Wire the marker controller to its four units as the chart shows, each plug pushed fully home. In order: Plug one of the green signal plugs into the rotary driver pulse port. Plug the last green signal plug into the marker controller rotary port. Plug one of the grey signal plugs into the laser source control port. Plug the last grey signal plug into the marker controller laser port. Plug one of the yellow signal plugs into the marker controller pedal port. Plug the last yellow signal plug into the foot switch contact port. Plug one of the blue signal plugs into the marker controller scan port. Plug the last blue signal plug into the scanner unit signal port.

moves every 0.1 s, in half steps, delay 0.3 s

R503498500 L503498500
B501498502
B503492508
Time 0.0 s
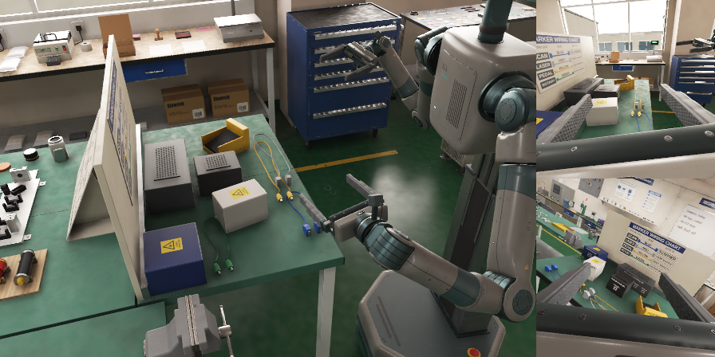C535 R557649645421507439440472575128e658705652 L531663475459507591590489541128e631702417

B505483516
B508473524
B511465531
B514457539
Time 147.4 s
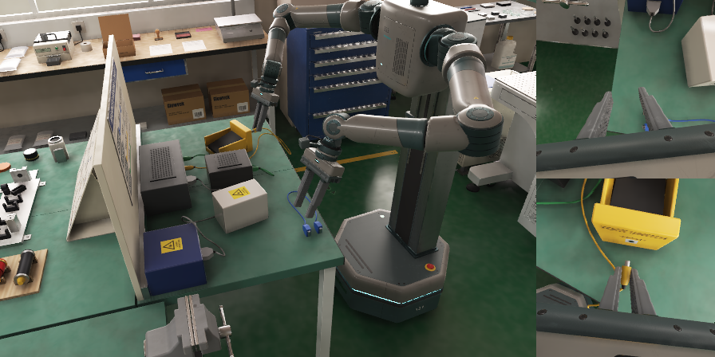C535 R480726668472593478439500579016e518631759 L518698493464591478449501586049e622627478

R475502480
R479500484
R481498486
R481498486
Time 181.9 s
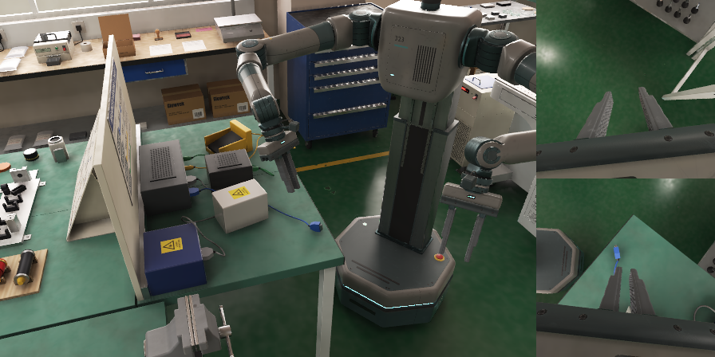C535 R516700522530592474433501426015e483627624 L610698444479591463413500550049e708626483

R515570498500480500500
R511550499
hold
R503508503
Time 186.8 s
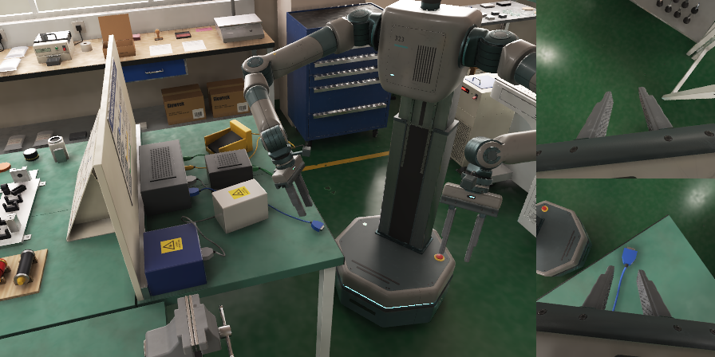C535 R525724525535592482454500411043e488641619 L610698444479591463413500550049e708626483

R515544492
R506536500500502500500
R503522503
R502510504
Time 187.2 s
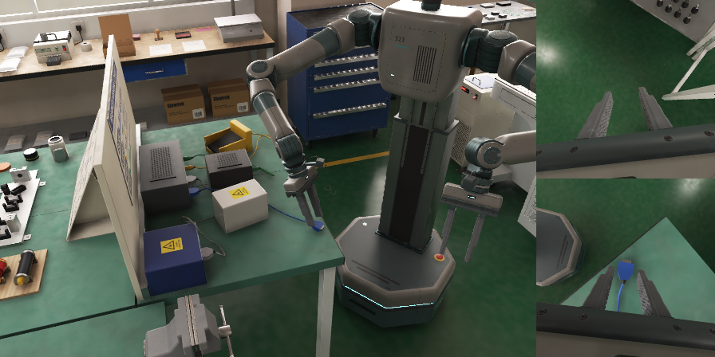C535 R532731519530593480445500417043e491643612 L611698444479591463413500550049e708627483

hold
hold
R500498503500500500460
R500498503500500500460
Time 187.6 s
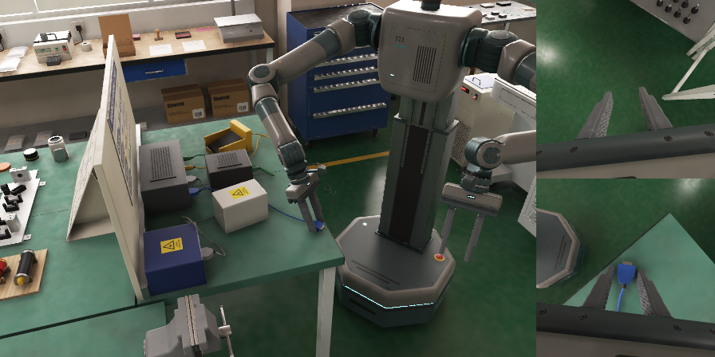C535 R533736519530593480444500417043e493646611 L610698444479591463413500550049e708626483

R500498503500500500470
hold
hold
hold
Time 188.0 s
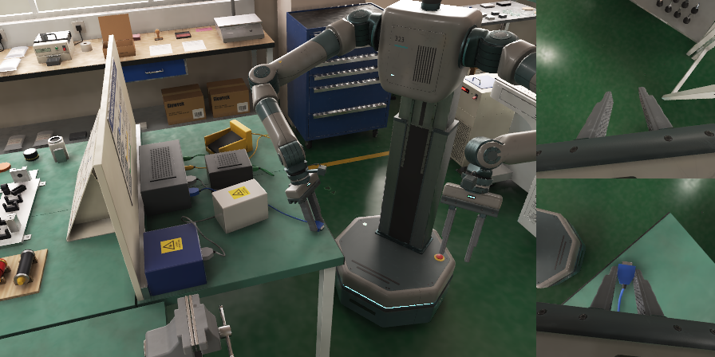C535 R533736519530593480444500417030e493646611 L610698444479591463413500550049e708626483

R493486505497512500500
R486474509497524500500
R481462515497536500500
R479458518496542499500
R479462521496544499500
R479468521496546499500
R482478524497546500500
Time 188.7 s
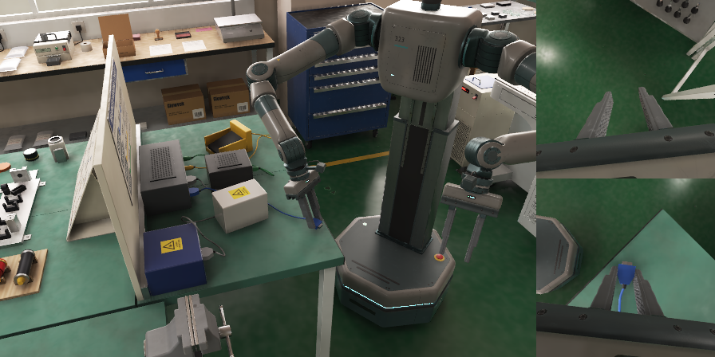C535 R531734520528593477437499422030e490644615 L610698444479591463413500550049e708626483

R480482525497546500500e485488532
R482486527497546500500
R479486527496546502500
R481486528496546502500
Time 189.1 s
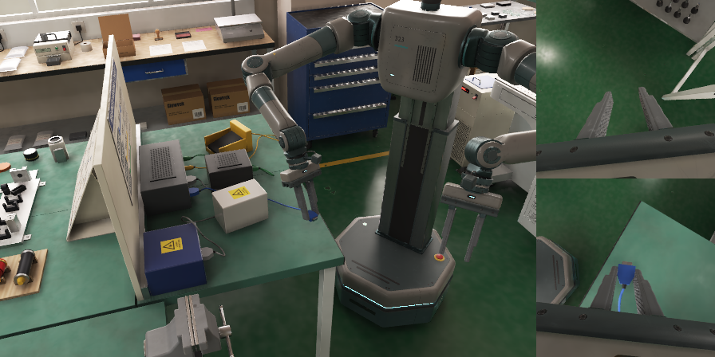C535 R527728523520592467418498443030e486640622 L610698444479591463413500550049e708626483

R481486528496546502500
R481486528496546499500
R479486530496546499500
R479488530496546499500
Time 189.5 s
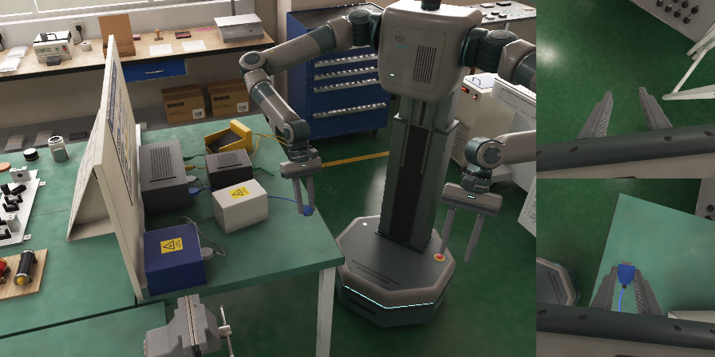C535 R524726527510592462406496467030e484640628 L610698444479591463413500550049e708626483

R481486528496546502500e498510517
R479488530496548502500e499510513
R479490530496548502500
R477492530497546500500
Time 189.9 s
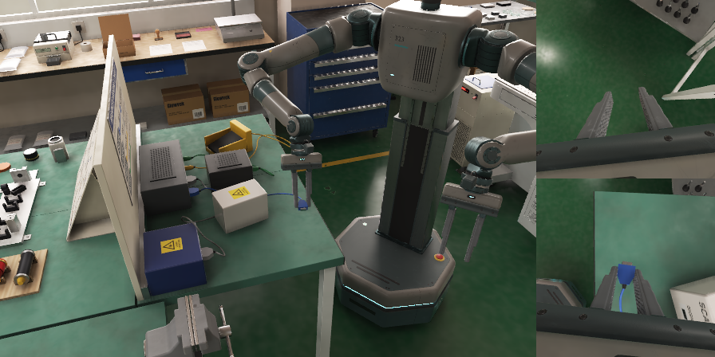C535 R521724532499591458400496494030e483642633 L610698444479591463413500550049e708626483

R475494529497546500500
R474498530497546500500
R472502532496546502500
R471504530496546502500
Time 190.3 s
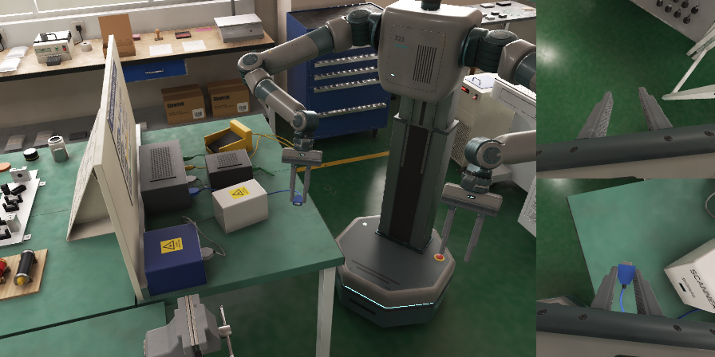C535 R517722536487590458402496521030e483644636 L610698444479591463413500550049e708626483

R471506530496546502500e504516501
R471506530496546502500e507518498
R471504530496546502500e507516495
R472504532497548500500
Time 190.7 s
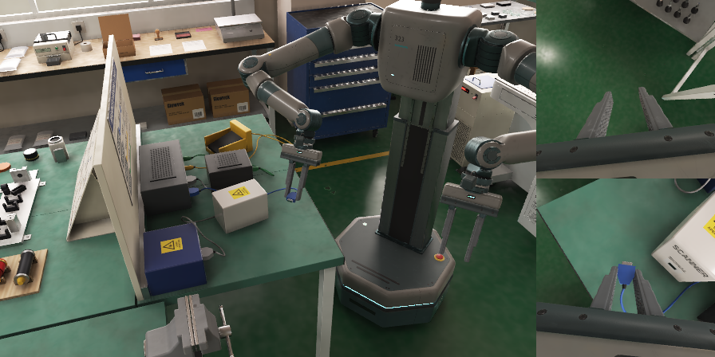C535 R513723541477589461411497546030e483648638 L610698444479591463413500550049e708626483

R470504532497548500500
R471506533497546500500
R470508532496544502500
R464510519496538502500
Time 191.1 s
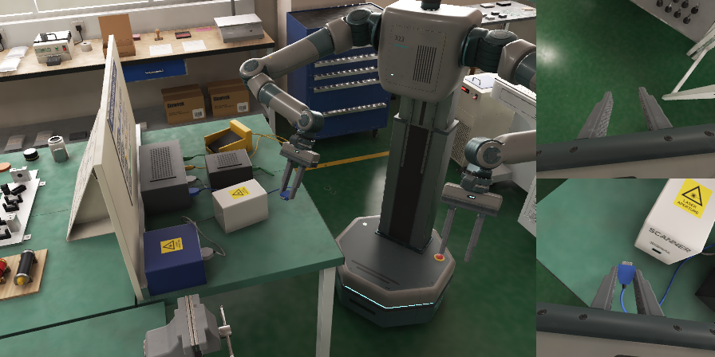C535 R508724546467588467427498568030e484650638 L610698444479591463413500550049e708626483

R457514507499530502500
R454516495
R460516489
R474510490499502502500
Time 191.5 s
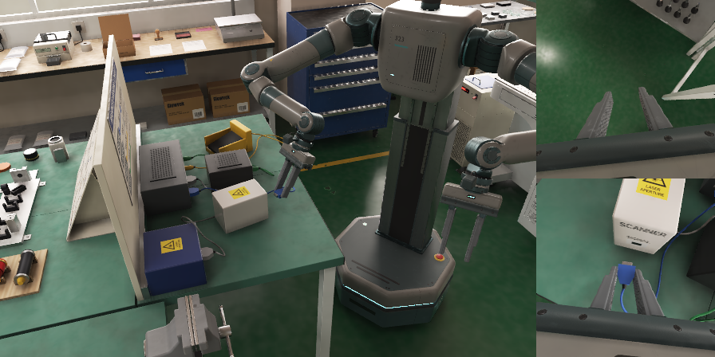C535 R503725550460588474445499583030e485654639 L610698444479591463413500550049e708626483

R487504497
hold
hold
hold
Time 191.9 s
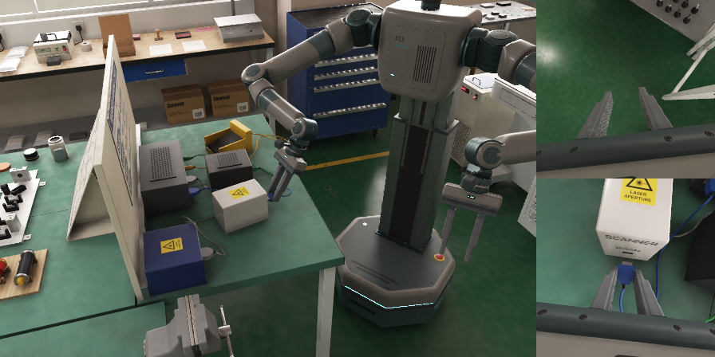C535 R496728549457588478454499589030e486655638 L610698444479591463413500550049e708626483

R496500499500500497500
R490500496
R487500494501500496500
R487500494
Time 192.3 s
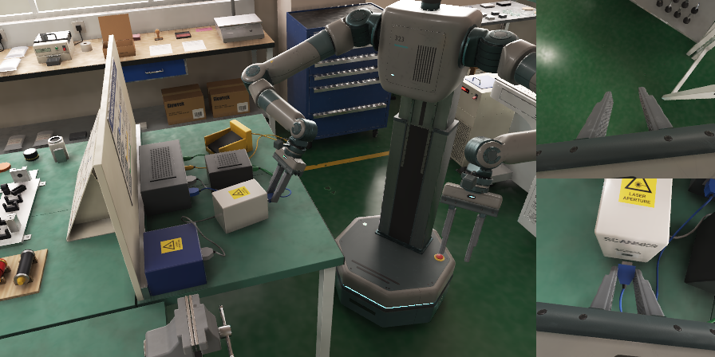C535 R495728549456587478454499589030e486655638 L610698444479591463413500550049e708626483

hold
R496498499
hold
hold
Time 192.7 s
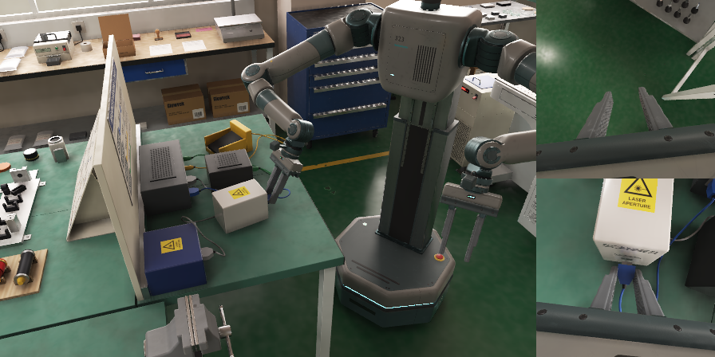C535 R493729547458588479454500589030e486655638 L610698444479591463413500550049e708626483

hold
R497498500501500498500
R491498498
R487498494
R484498494
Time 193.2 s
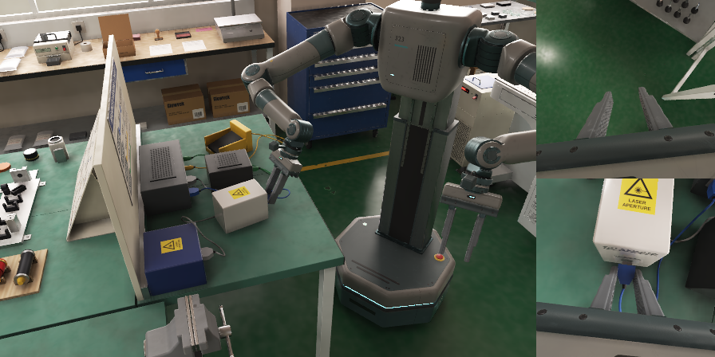C535 R492729547458588478454500589030e486654638 L610698444479591463413500550049e708626483

R481498494e498492493
R477498493
R477498493
hold
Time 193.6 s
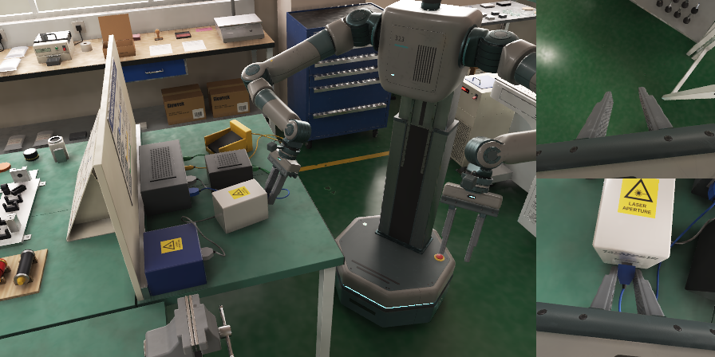C535 R491729546460589479454499589030e486654638 L611698444479591463413500550049e708626483

hold
hold
R496498502
R505498507
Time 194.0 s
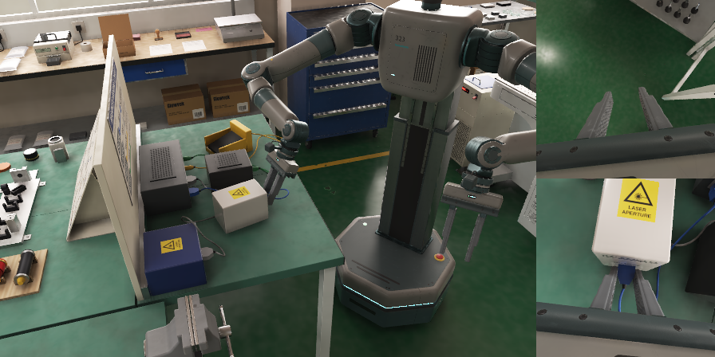C535 R490729546460590480454500589030e485653637 L611698444479591463413500550049e708627483

R506498508
hold
hold
hold
R505498507500500500511
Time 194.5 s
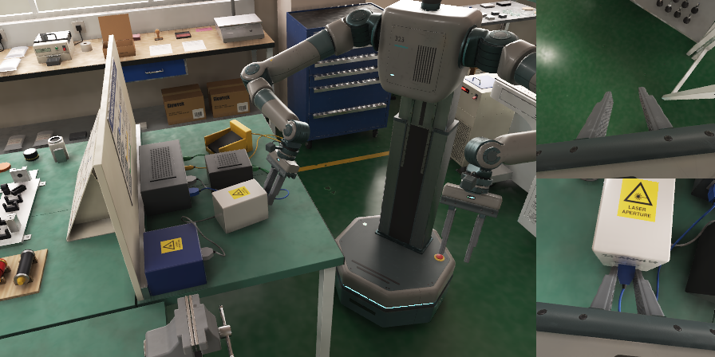C535 R490729546459589479454499589030e485653637 L610698444479591463413500550049e708627482

hold
hold
hold
R503490503
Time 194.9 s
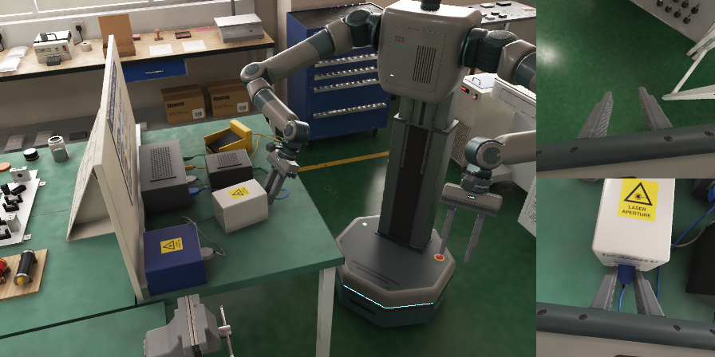C535 R490729546459589479453500589035e485653638 L610698444479591463413500550049e708626483

R506474505
R512448508500500500506
R516422512
R522400511500500500509e487454494
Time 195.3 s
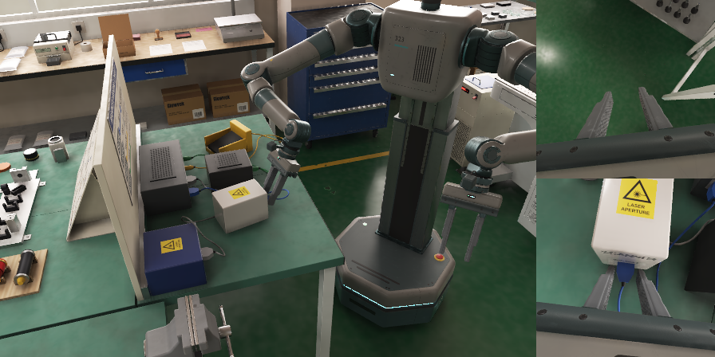C535 R491728547459589479454500589041e485653638 L610698444479591463413500550049e708627483

R524390513e485446492
R524384515500500500509e487442491
R524384515e489444488
R524386515e489446491
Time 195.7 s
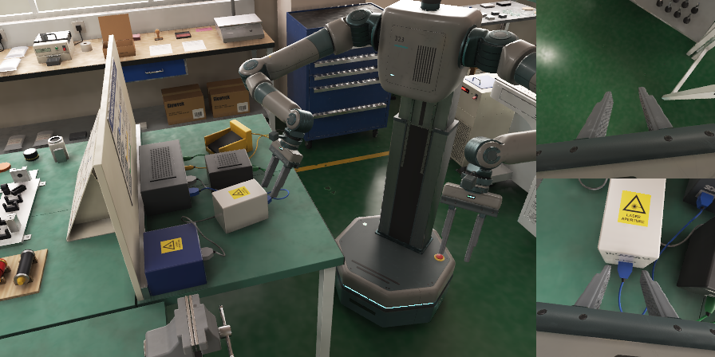C535 R493718548459589478453500588056e484649638 L610698444479591463413500550049e708626483

R522392514e492448488
R521406513
R516426509
R512452508
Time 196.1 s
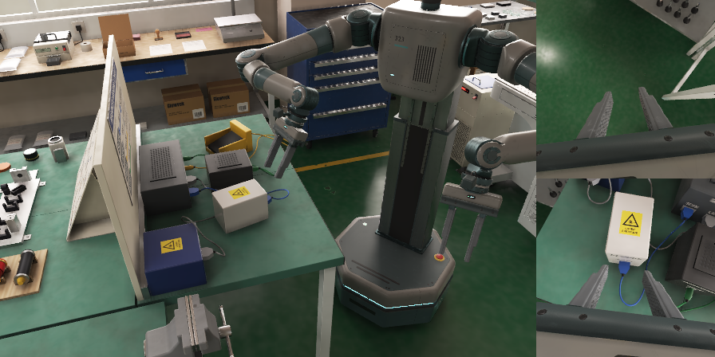C535 R497699550459588478453500588065e481639638 L610698444479591463413500550049e708626483

hold
R502490504
hold
hold
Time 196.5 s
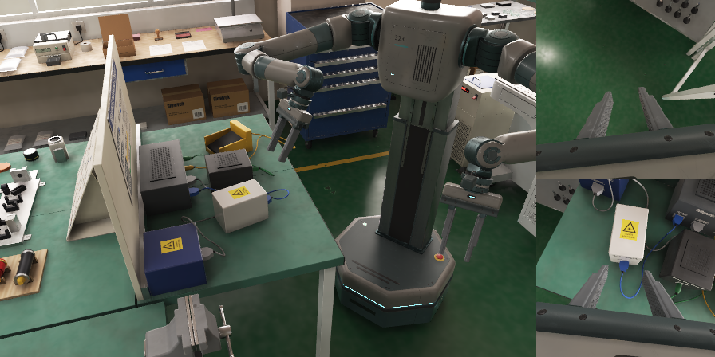C535 R500685551459589478453500588065e480633636 L610698444479591463413500550049e708626483

hold
hold
hold
hold
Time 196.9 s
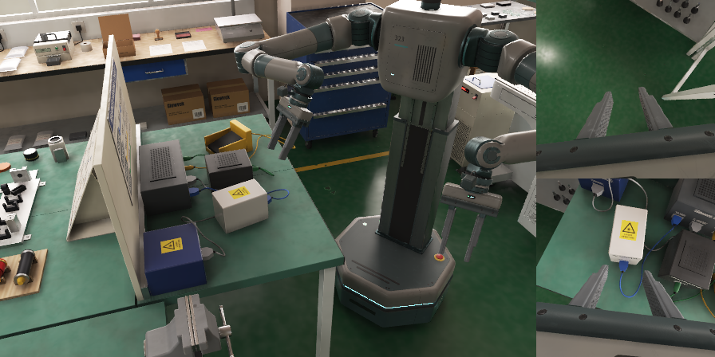C535 R501684551459589479453500588065e480632636 L610698444479591463413500550049e708626483

hold
hold
hold
hold
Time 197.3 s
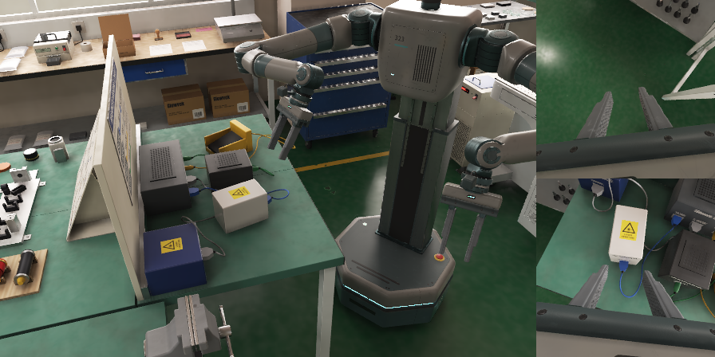C535 R501684551459589479453500588065e480632636 L610698444479591463413500550049e708626483

hold
hold
hold
hold
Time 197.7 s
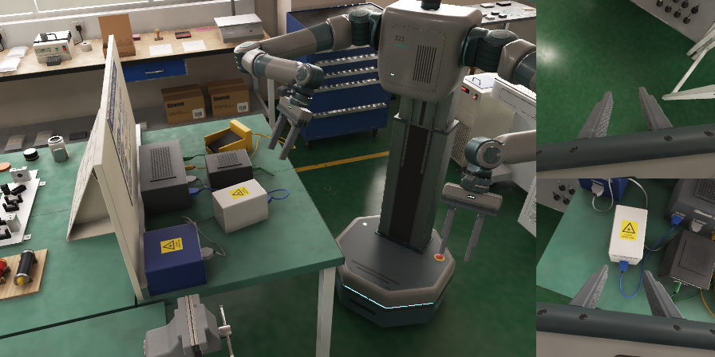C535 R501684551459589479453500588065e480632636 L610698444479591463413500550049e708626483

done
